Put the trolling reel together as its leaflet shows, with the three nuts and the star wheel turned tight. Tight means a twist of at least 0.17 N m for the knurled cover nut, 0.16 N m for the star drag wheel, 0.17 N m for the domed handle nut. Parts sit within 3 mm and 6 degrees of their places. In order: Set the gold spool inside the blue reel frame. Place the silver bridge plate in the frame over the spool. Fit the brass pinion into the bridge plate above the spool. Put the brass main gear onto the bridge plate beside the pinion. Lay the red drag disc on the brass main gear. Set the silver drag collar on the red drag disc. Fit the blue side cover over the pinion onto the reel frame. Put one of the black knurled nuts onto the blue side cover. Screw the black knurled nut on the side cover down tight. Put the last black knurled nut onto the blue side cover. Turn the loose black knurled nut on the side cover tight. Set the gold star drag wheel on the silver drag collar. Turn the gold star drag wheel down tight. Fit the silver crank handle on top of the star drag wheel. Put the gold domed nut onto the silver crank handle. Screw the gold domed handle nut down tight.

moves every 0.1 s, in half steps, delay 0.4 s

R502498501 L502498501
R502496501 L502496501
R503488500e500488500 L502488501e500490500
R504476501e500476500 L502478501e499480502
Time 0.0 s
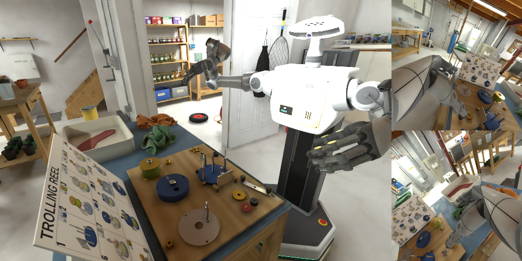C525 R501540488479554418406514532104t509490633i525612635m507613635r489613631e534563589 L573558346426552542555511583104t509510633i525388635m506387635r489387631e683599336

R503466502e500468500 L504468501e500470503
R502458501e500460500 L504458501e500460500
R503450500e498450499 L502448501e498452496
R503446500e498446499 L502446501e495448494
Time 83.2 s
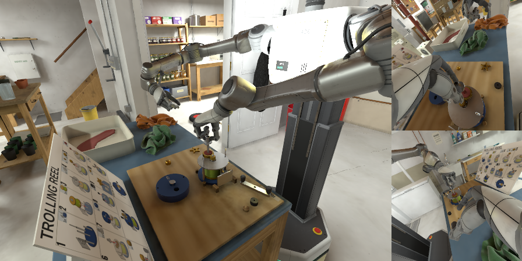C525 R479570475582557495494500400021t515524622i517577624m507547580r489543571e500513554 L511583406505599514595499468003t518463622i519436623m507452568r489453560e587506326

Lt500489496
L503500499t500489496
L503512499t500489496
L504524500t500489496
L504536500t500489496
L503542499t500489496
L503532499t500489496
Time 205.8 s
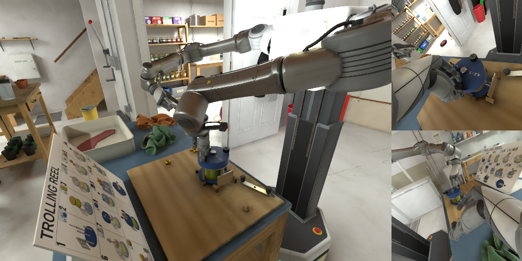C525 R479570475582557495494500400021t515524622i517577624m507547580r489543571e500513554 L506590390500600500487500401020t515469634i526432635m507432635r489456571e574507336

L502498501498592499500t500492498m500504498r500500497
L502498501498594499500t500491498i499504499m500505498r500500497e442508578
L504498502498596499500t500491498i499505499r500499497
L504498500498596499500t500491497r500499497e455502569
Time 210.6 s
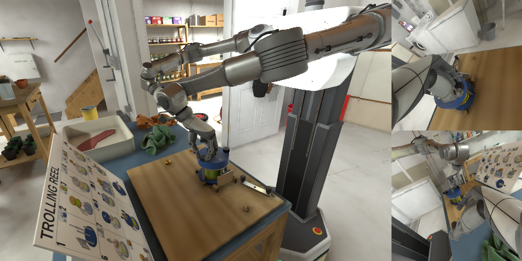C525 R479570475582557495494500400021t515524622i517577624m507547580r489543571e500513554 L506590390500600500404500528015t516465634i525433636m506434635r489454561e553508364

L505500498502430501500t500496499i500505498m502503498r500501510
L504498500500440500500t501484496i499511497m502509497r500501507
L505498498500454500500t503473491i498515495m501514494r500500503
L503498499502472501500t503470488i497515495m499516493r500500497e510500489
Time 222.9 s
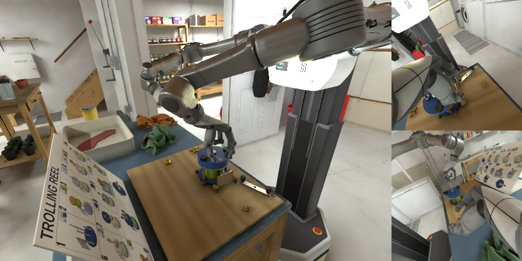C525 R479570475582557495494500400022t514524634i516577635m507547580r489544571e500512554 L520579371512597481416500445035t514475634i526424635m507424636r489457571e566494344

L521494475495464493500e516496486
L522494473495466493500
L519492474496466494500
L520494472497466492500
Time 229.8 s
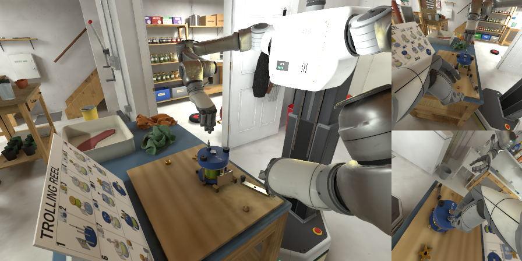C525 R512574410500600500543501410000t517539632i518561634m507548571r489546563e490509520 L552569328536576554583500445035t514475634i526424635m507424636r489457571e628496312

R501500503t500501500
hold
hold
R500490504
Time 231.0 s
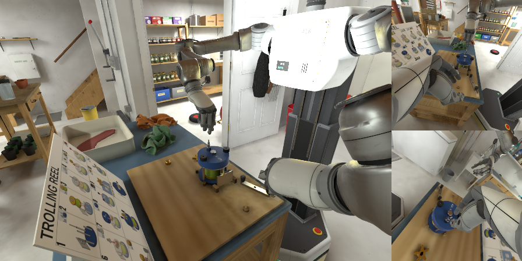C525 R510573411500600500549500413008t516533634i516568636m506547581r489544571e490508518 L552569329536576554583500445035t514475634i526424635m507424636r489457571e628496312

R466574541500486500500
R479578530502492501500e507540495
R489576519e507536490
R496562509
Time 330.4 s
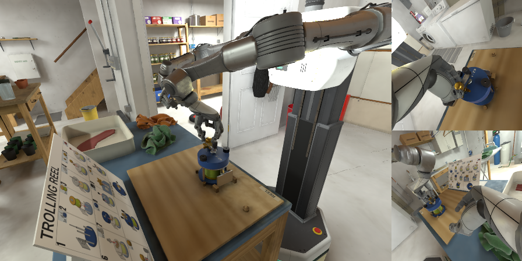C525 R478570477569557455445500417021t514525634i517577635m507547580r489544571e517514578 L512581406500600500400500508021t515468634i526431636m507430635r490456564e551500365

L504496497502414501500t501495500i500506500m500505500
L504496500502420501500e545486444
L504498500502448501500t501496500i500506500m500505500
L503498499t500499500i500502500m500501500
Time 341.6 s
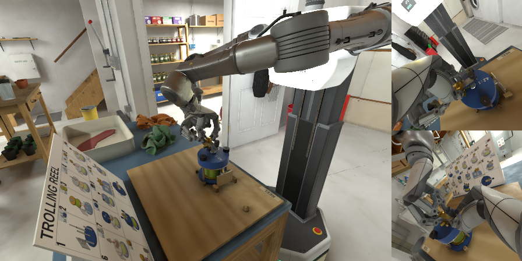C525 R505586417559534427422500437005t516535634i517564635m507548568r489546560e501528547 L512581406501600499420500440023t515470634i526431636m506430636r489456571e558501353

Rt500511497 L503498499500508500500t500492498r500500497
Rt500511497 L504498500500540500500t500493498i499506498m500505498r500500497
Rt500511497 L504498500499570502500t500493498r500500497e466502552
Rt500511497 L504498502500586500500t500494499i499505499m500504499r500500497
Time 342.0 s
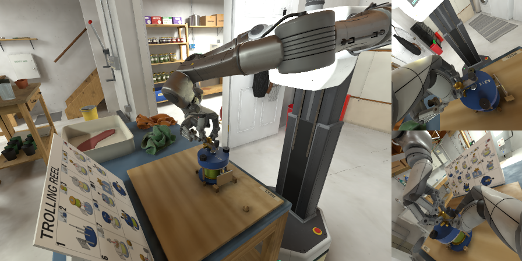C525 R505586417559534427422500437005t516535634i517564635m507548568r489546560e501528547 L511581406501600500421501439018t516465633i526432635m506431635r489456570e559501353

Rt500511497 L504496502500588500500t500497500i500502500m500501500
Rt500511497 L504496502500574500500t500499500i500501500r500500501e477498542
Rt500511497 L504498500497554501500t500500499i500500499m500500499r500500502
Rt500511496 L503498499497522501500i500499500m500499500
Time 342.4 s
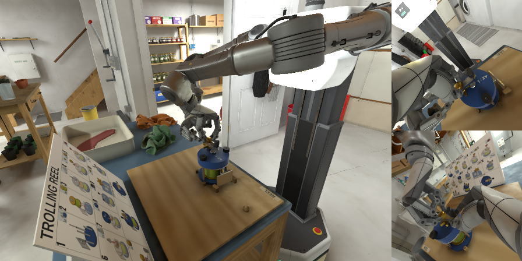C525 R505586417559534427422500437005t516535634i517564635m507548568r489546560e501528547 L511581406500600500407500463017t516465633i526432635m506432635r489456566e555502358

Rt499511496 L504498500500490500500t500500499m500499500
Rt499511497 L504498500500454500500t500501500i500498500m500498500
Rt499511497 L504498497500430500500t500502500i500498500m500498500e516508472
Rt499511497 L504498497500420500500
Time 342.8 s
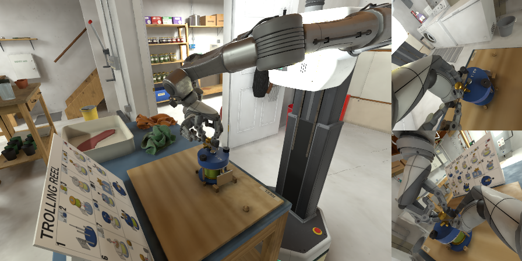C525 R505586417559534427422500437005t516535634i517564635m507548568r489546560e501528547 L511581407500600500401500517019t516467634i526432635m506431635r489456566e551501366

Rt499512497 L503498499500420500500t500500501i500502500m500501500r500500505e525504459
Rt499512497 L505498498500432500500t500498501i500505500m500504500
Rt499512497 L504498497502450501500t500497501
Rt499511496 L503498499502472501500t501496500i500504500m500504500
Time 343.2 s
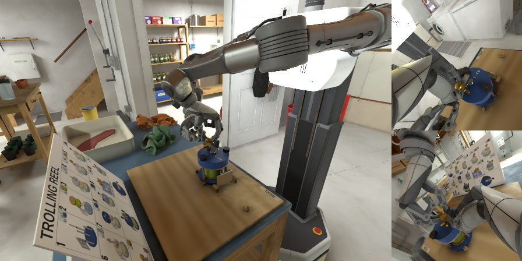C525 R505586417559534427422500437005t516535634i517564635m507548568r489546560e501528547 L511581407501600500401501489023t516468633i526430635m506429635r489456566e553502363

Rt499511496 Lt500499500i499501500m501500500
Rt499511496 Lt500494498i499503499m500502499r500500499
Rt499511497 Lt501490497i498505498m500504498r500500497
Rt499511497 L503498499500508500500t501489497i499506498m500505498
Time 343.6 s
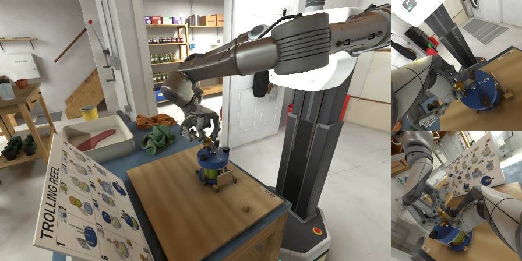C525 R505586417559534427422500437005t516535634i517564635m507548568r489546560e501528547 L512581406501600500419500441020t516468634i526433636m506431635r489456571e559502353

Rt499511497 L503498499500538500500t501490497i499507498m500506498r500500497e480496532
Rt499512497 L503498499500568500500t501490497r500500497
Rt499512497 L504498502500582500500t500492498i499506498m500505498r500500497
Rt499512497 L504498502499584502500t500496499i499504499m500502499e470498552
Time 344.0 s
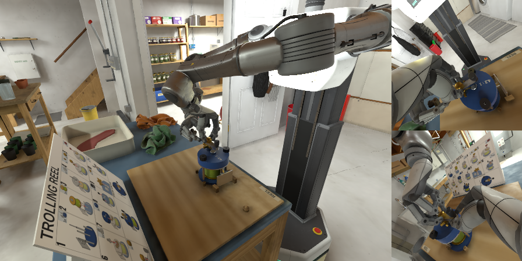C525 R505586417559534427422500437005t516535634i517564635m507548568r489546560e501528547 L512581406501600500420501440018t516466634i526433636m507431635r489456570e559502353

Rt499512496 L504498500499572502500t500499500i500501500m500501500r500500501
Rt499512496 L503496499500550500500t500500499i500499500m500499500r500500502
Rt499512496 L503498499498516499500t500500499
Rt499511497 L503498499497482501500t500500499i500499500m500499500
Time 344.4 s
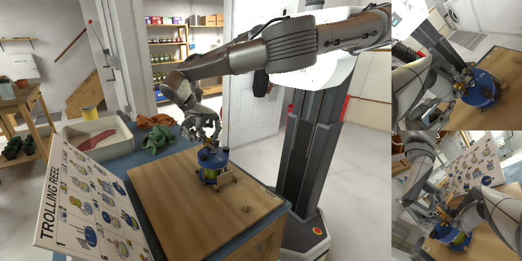C525 R505586418559534427422500437005t516535634i517564635m507548568r489546560e501528547 L511581407501600500402501478017t516466634i526433635m507432635r489456566e554502361

Rt499511497 L503498499499446502500t500501500i500499500m500499500
Rt499511497 L505498498500418500500t499503501i500496500m500496500e520506463
Rt499512496 L504500495500406500500
Rt499512496 L504498497502408501500t500502500m500498500e533500445
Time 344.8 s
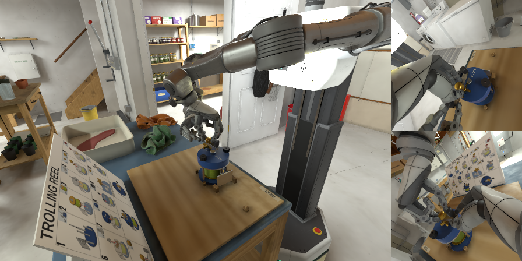C525 R505586417559534427422500437005t516535634i517564635m507548568r489546560e501528547 L511581407501600500401501514020t516467634i526432636m507431635r489456567e551501366

Rt499512496 L505498498502426501500t500501500i500498500r500500502
Rt499512497 L504498500502448501500t500501500r500500503
Rt499512497 L504498500502472501500
Rt499511497 Lt500501500i499500500r500500502
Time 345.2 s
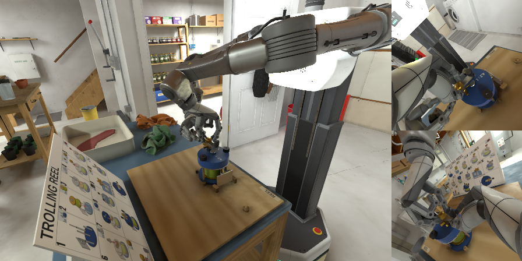C525 R505586417559534427422500437005t516535634i517564635m507548568r489546560e501528547 L511581407500600499408500462026t515470634i526428636m507427635r489456567e555502358

Rt499512496
Rt499512496
Rt500516495i503485495r500500501 L503498499t500498500i500503500m500502500
Rt501525491i505476490m500500501 Lt501496500i500506500m500504500
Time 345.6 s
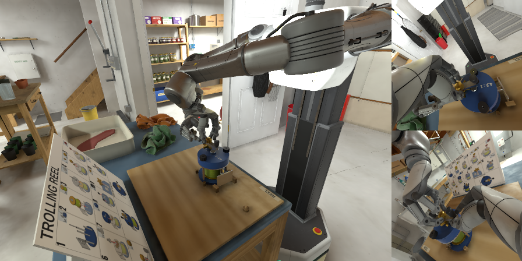C525 R505586417559534427422500437005t516535634i517564635m507548568r489546560e501528547 L512581406500600499430500428028t515471634i526426636m507427635r489456570e561501350

Rt502530488i506471486 Li500506500m500504500
Rt502530488i506470486 L504498502t501496500i500506499m500504500
Rt502530488m500500499r500500499 Li500501499m500502500
Rt502530487 Lt500495499i500504499m500502499
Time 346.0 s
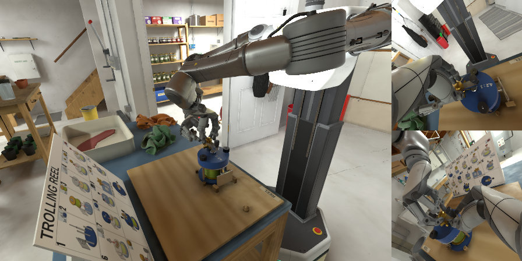C525 R505586417559534427422500437005t516535634i517564635m507548568r489546561e501528547 L512581406500600500431500428026t515471634i525428636m507428635r489456571e561502349

Rt502530487 Lt501484495i499509497m500507497r500500498
Rt502530487 Lt503473490i498515496m499512495r500500497
Rt502530488 Lt503471488i497516494m499513494r500500497
Rt502530488 L503498499500498500500t503471488i497516494m499513494r500500497
Rt502530488 Lt503471488i497516494r500500497
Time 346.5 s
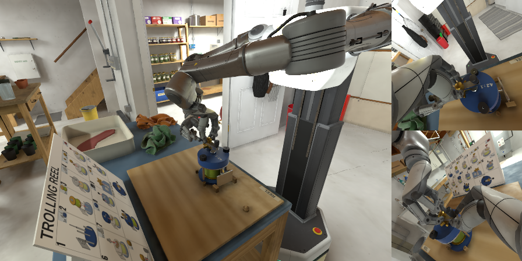C525 R505586417559534427422500437004t516536634i517563635m507548568r489546560e501528547 L512581407500600500431500428020t516468634i526432635m507432635r489456571e561502349

Rt502530487 L504498500500498500500t503472489r500500497
Rt502530487 L504498500500498500500t503472489r500500497
Rt502530487 Lt503472489r500499497
Rt502530487 L502498501500506500500t503471489r500499497
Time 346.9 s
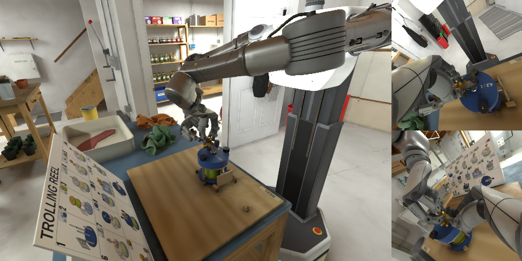C525 R505586417559534427422500437004t516536634i517563635m507548568r489546560e501528547 L512581407501600500431500428016t516465633i526434635m506433634r489456567e561502349

Rt502530488 L502498501500532500500t503471489
Rt502530488 L502498501499558502500t503471489r500499498e469504545
Rt502530487 L504498502499578502500t502472489m500512495
Rt502530487 L504498500500586500500t502472488i496517494r499499499e460500563
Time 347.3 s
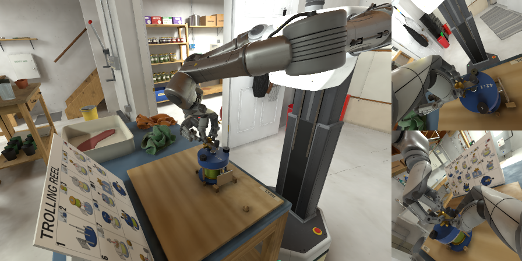C525 R505586417559534427422500437004t516536634i517563635m507548568r489546560e501528547 L512581406501600500432500427015t516465634i527434635m506434634r489456563e561502349

Rt502530487 L503498499500574500500t502472488
Rt501530487 L503498499498554499500t502472488
Rt501530487 L504498497498528499500t501477491i496516494m501510496r500499500
Rt501530487 Lt502474490i496517494
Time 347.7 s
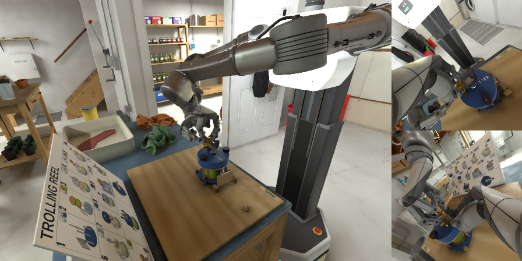C525 R505586417559534427422500437004t516536634i517563635m507548568r489546560e501528547 L511581407500600500409500458015t516465634i527434635m506434634r489454561e556503357

Rt501530487 Lt502473489i496518493m501511495
Rt501530487 Lt502472489
Rt501530487 Lt501480493i498513496m500509496
Rt501530487 L504498497499494502500t500494498i500504499m500503499
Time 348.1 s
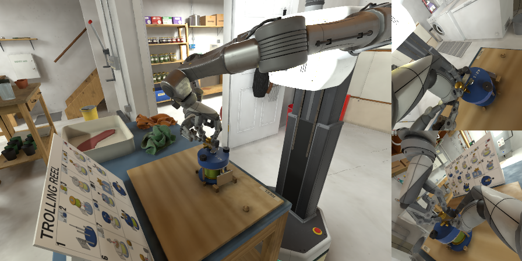C525 R505586417559534427422500437004t516536634i517563635m507548568r489546560e501528547 L511581407501600500400501497015t516465633i526433636m506434634r489454560e552502364

Rt501530487 L504498497499482502500t500501500i501500500m499500500
Rt501530487 L504498497500458500500i500499500
Rt501530487 L504498497502436501500i500499500m500499500e518502467
Rt501530487 L505498498502428501500t500500499i499499500
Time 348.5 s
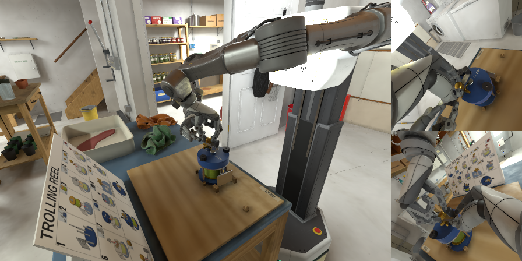C525 R505586417559534427422500437004t516536634i517563635m507548568r489546560e501528547 L511581407501600500400501497016t516465634i525433636m507433635r489453560e552502364

Rt501530487 L505498498500428500500t500495499i499505499m501503499r501503511
Rt501530487 L504498497500438500500t501483496i499511497m500509497r501503508e528500460
Rt501530487 L505498498502454501500t503473491i498515495m499514494r500501503
Rt501530487 L504498500502474501500t503471489i498515495m499516493
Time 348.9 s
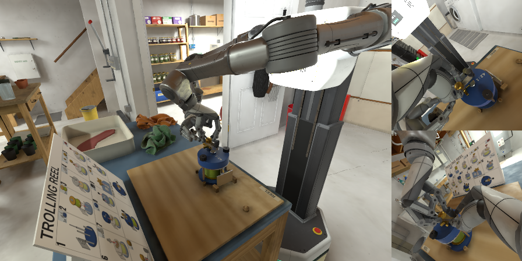C525 R505586417559534427422500437004t516536634i517563635m507548568r489546560e501528547 L511581407500600500407500462020t516468634i526431636m506431635r489453560e555502359

Rt501530487 L503498499502488501500t503470488m499517493r500500497
Rt501530487 Lt503471488r500499497
Rt501529487 Lt503471488m499517492
Rt501529487 Lt503472488r500499497
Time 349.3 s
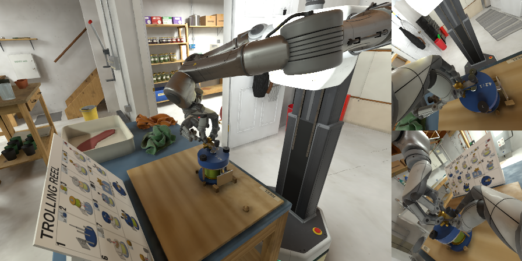C525 R505586417559534427422500437003t516536634i517563635m507548568r489546560e501528547 L512581406501600499430500429016t516465634i526435635m507432635r489456567e560501350

Rt501529487i506470485 L502496501500504500500t503472488r500499497
Rt501530488 L502496501500522500500t503472488
Rt501530488 L501498503500540500500t503472489
Rt501530488 L501498503499552502500t503472489e471502541
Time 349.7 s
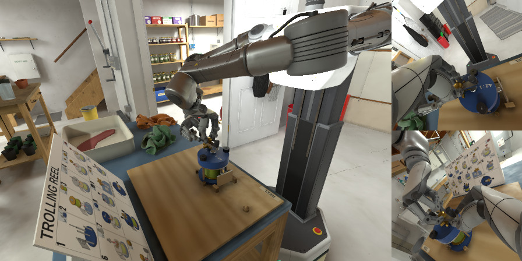C525 R505586417559534427422500437003t516536634i517563635m507548568r489546560e502528547 L512581406501600500432500427015t516465634i526435635m507432635r489454563e562502349

Rt501530487i506471486 L503496504499558502500t503472489
Rt501531487 L503496504500550500500t503472488
Rt501531487 L503498504500536500500t503472488
Rt501531487 L504498502500520500500t503471488
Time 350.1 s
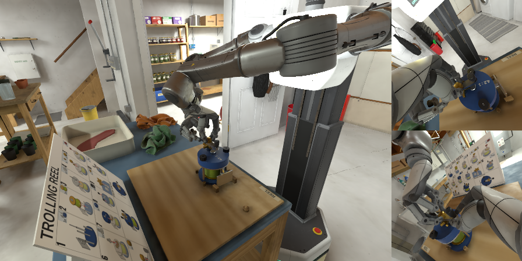C525 R505586417559534427422500437004t516535634i517563635m507548568r489546560e502528547 L512581406501600500418501442015t516464634i526435635m506432635r489454561e559503352

Rt501531487 Lt503471488m500515493
Rt501531487 Lt503471488
Rt501531487 Lt503471488i497514495
Rt501531487 L504496500500504500500t503471488
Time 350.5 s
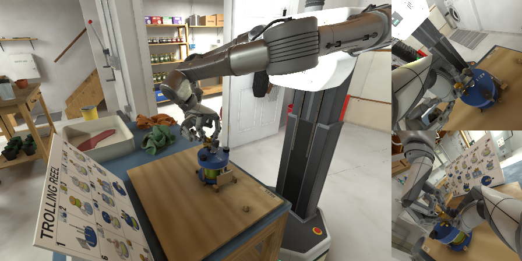C525 R505586417559534427422500437004t516535634i517563635m507548568r489546560e501528547 L512581406500600500404500471015t516465634i526435635m506433635r489454561e555503359

Rt501531487 L504496500500516500500t503471488e489496517
Rt501531487 L503498499500526500500t503471488
Rt501531487 L504498500500520500500t503471488
Rt501531487 Lt503471488i497515494
Rt501531487 L505498498499504502500t503471488
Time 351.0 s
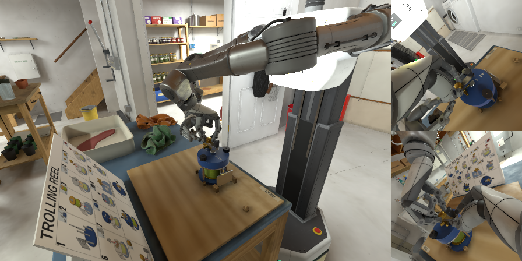C525 R505586417559534427422500437004t516535634i517563635m507548568r489546560e501528547 L512581406501600500404501473015t516465634i526435635m506433635r489454561e554503359

Rt501531487 Lt503471488
Rt501531487 Lt503471488
Rt501531487 L503498499500500500500t503471488
Rt501531487 Lt503471488
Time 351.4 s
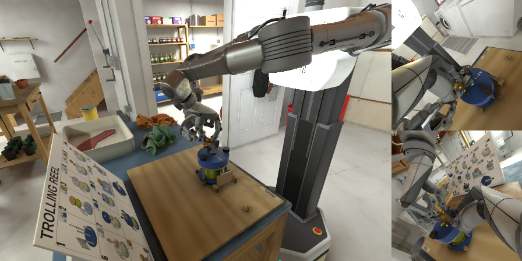C525 R505586417559534427422500437004t516535634i517563635m507548568r489546560e501528547 L512581407501600500401501485015t516465634i526434636m506433635r489454561e553502362

Rt501531487 Lt503471488
Rt501531487 L505498498500500500500t502479493i498511497m500511496
Rt501531487 L505498498500492500500t501494498i499503499m500503499
Rt501531487 L504498497500478500500t500501500i500499500m500499500
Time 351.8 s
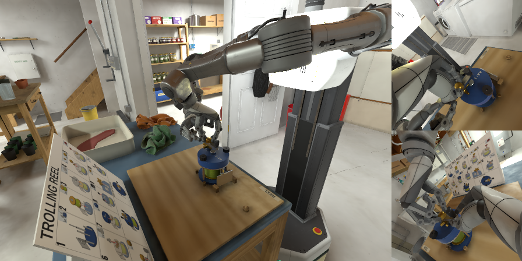C525 R505586417559534427422500437004t516535634i517563635m507548568r489546560e501528547 L512581407501600500401501485015t516465634i526434635m506433635r489454561e553502362

Rt501531487 L505498498499446502500e516502472
Rt501531487 L505498498499420502500t500494499i499504499m500503499r500503510
Rt501531487 L504498497502422501500t502481495i498510497m500509497r500503508e534500450
Rt501531487 L503496499502440501500t503470489i497515495m500515494r500501503
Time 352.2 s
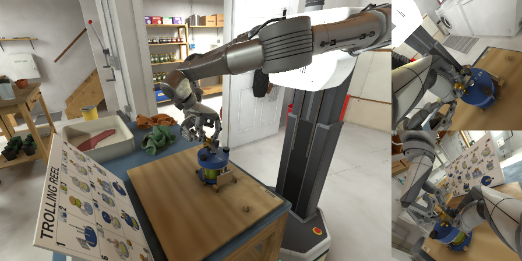C525 R505586417559534427422500437004t516535634i517563635m507548568r489546560e501528547 L512581406501600500402501480017t516466634i526434636m506433635r489454561e553502361

Rt501531487 L502496501502466501500t504469488i497515495m499517493r500500497
Rt501531487 L502496501502488501500t503470488
Rt501531487 L502496501500496500500t503470488r500499497
Rt501531487 Lt503470488r500499497
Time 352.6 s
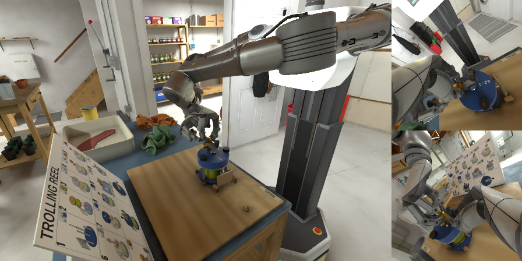C525 R505586417559534427422500437004t516535634i517563635m507548568r489546560e501528547 L512581406501600499425500434016t516465634i526434635m507431636r489457568e559502352

Rt501531487 Lt503470488r500499497
Rt501530487 L504498502502504501500t503470488r500499497
Rt501530487 L504498502502522501500t503470487
Rt501531487 L502498501499540502500t503470488r500499499
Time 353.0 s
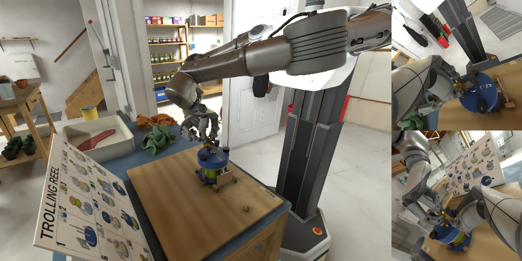C525 R504586417559534427422500437004t516536634i517563635m507548568r489546560e501528547 L512581406501600500432500427015t516465634i526435635m506432635r489456564e561502349

Rt501531487 L501498503499552502500t503470488r500499499e470502543
Rt501531487 L503496504500556500500t503471488
Rt501531487 L504498502500550500500t503471488i498515494
Rt501531487 L504498502500538500500t502471488
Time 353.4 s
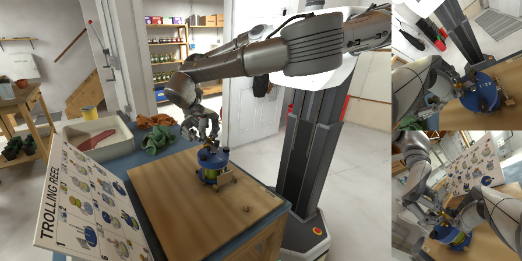C525 R505586417559534427422500437004t516535634i517563635m507548568r489546560e501528547 L512581406501600500424501435015t516465634i526435635m505433635r489454561e561502350

Rt501531487 Lt502471488
Rt501530487 Lt502471488
Rt501531487 L504496500500504500500t502471488m501515493
Rt501530487 Lt502471488
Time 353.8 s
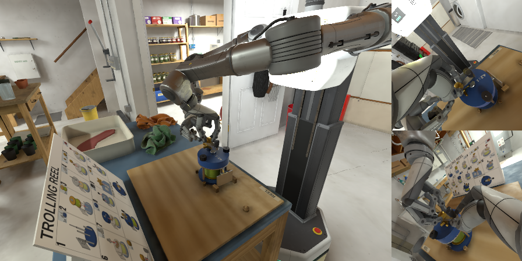C525 R505586417559534427422500437004t516535634i517563635m507548568r489546560e501528547 L512581406500600500405500469014t516465634i527435635m505433635r489454560e555503359

Rt501530487 Lt502471488
Rt500530487 L504496502500506500500t502471488
Rt501531487 L504498502500518500500t502471488
Rt501531487 L504498502500526500500t502471488e487498522
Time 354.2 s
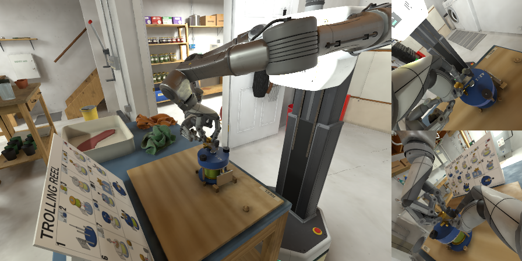C525 R505586417559534427422500437004t516535634i517563635m507548568r489546560e501528547 L512581406500600500404500471014t516464634i527436635m505433635r489454560e555503359

Rt501531487 L505496503500520500500t502471488
Rt501531487 L506498501500510500500t502470488
Rt501531487 L505498498t502470487m501514493
Rt501531487 Lt502470487
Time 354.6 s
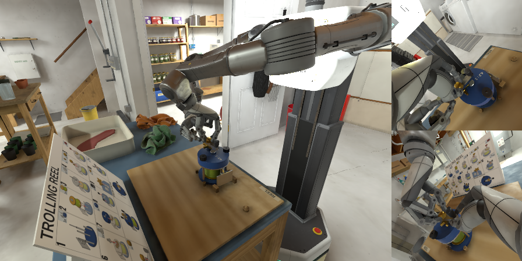C525 R505586417559534427422500437004t516535634i517562635m507548567r489546560e501528547 L511581406501600500402501479014t516465634i527435635m505433635r489454560e554503360

Rt501531487 Lt502470487i496516494
Rt501531487 Lt502470488
Rt501531487 L506498496499506502500t502470488m500513494
Rt500531487 L506498496499522502500t502470488
Rt500531487 L505498498498532499500t502470488
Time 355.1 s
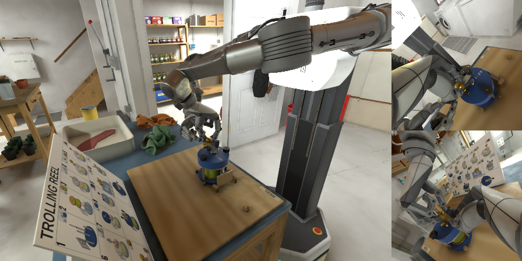C525 R505586417559534427422500437004t516535634i517563635m507548567r489546560e501528547 L511581407501600500401501485014t516465634i527434635m506434635r489454560e553502362

Rt500531487 L504498497498524499500t502470487
Rt500531487 L504498497500510500500t502470487i496516494
Rt500531487 Lt502470487
Rt500531487 L504498497500502500500t502469487
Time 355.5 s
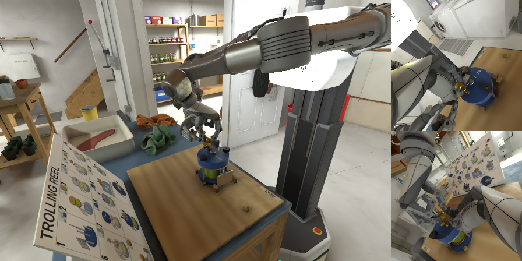C525 R505586417559534427422500437004t516535634i517563635m507548567r489546560e501528547 L512581407500600500400500495015t516465634i527434635m506434635r489454560e553502362

Rt500531487 Lt502469487
Rt500531487 Lt502469487
Rt500522492i504479492 Lt501478492i497512496m500509496
Rt500507498i501494498 L504496497t500493498i499503499m500503499
